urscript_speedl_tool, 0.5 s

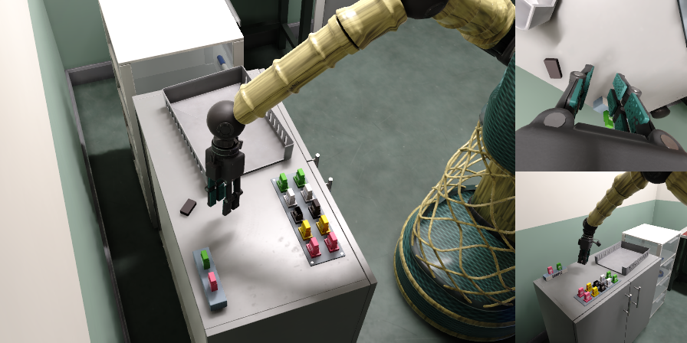R -62 1184 867, -4 97 -24, 77 -12 -63, 36. Base. Camera 1264, 1 78 63, 100 -2 0

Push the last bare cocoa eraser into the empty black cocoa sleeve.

speedl(in_tool([-0.032, -0.176, 0.005, 0.01, -0.76, -0.45]), a=5)
rq_move(173)
set_base([0.000, 0.000, 0.000])
